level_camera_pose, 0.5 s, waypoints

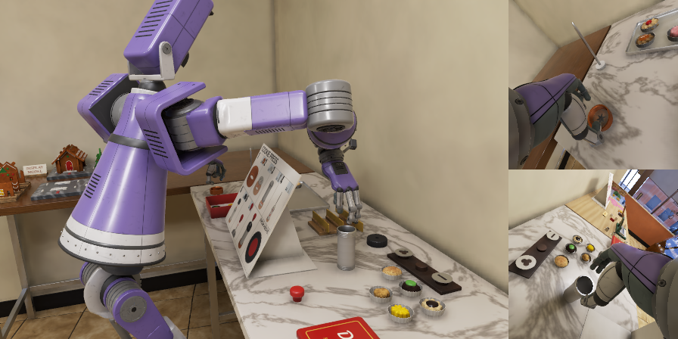R 222 409 1020, 0 100 0, 22 0 -98, 59, tips 15 10 125, 24 84 125, 6 84 125, -10 40 66. L -181 515 1689, 0 100 0, -51 0 -86, 32, tips 16 -15 109, 16 -79 109, 6 -44 74, -10 -41 66. Base. Camera 559, -1 26 96, 100 4 0
R555602505500600500522500402059t500500500i500500500m500500500r500500500 L455629672500600500449500414032t500500500i500500500m500500500r500500500 B500500500

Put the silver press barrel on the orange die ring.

R556604504500600500518500402060m500501500r500500499
